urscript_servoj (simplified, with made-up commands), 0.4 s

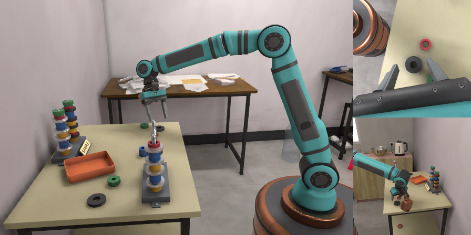R joints 17 20 90 18 90 40, 758 -139 62, -22 38 -90, 87 50 0, 66. Camera 668 1002 489, 1 -94 -35, -100 0 -1
servoj([0.2920, 0.3432, 1.5628, 0.3085, 1.5723, 0.7067])
rq_move(102)

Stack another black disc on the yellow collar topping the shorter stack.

servoj([0.2938, 0.3609, 1.6056, 0.3085, 1.5153, 0.6868])
